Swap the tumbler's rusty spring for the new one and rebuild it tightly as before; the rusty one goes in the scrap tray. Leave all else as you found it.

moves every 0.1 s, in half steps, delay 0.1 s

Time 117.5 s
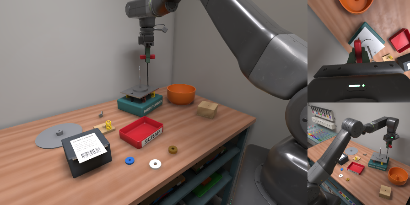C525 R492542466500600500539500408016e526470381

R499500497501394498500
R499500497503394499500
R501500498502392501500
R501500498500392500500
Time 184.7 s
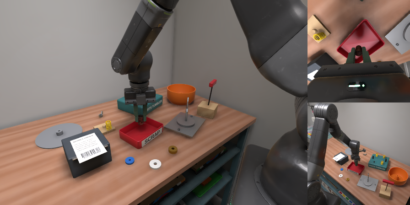C525 R487585389500600500598500519021e517449347

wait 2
R496516491
R494532483
R495544485
R498544492
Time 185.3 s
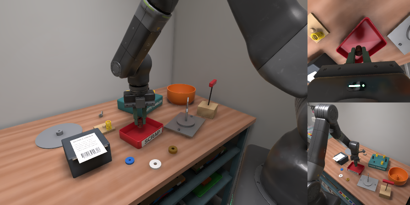C525 R486588387500600500598500519021e514451347

R501536498
R503522499
R501510498
R501502498
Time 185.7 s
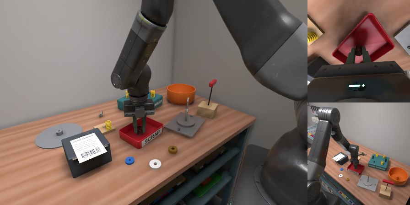C525 R486597386500600500598500519021e510456350

hold
hold
R501502498500500500524
hold
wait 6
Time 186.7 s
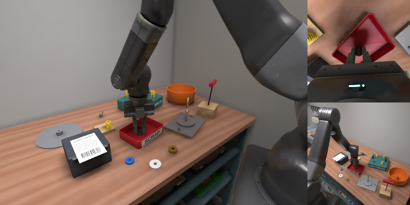C525 R486597386500600500598500519021e509456350

hold
hold
hold
hold
R503470499
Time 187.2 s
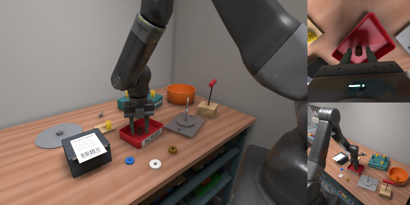C525 R486597386500600500598500519045e509456350

R498444499
R485440503
R467452506
R438468511
